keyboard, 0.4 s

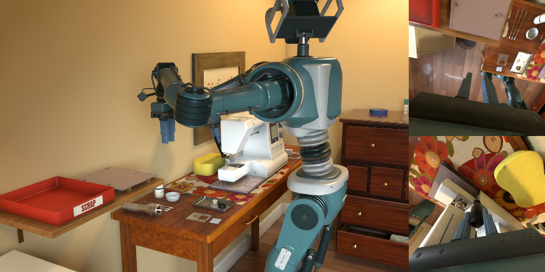R 58 432 1912, 32 95 -2, -38 15 91, 25. L -120 285 1293, 0 100 0, 51 0 86, 23. Base. Camera 1382, 0 21 98, 100 2 0

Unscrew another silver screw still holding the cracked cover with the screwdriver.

R> d2 f4 s1 i3 e7 x25
